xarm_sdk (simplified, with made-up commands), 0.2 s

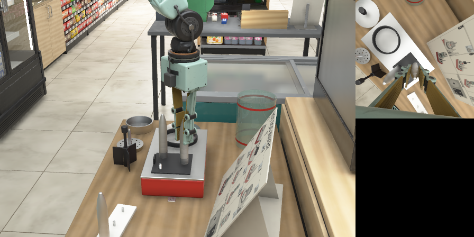R 365 -685 175, 0 0 -100, -74 -67 0, 26. Camera -834 -767 774, 91 8 -41, 8 -100 -1
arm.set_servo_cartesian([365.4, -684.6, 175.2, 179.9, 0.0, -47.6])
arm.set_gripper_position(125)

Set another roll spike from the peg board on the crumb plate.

arm.set_servo_cartesian([365.4, -684.6, 176.2, 179.9, 0.0, -47.5])
arm.set_gripper_position(174)
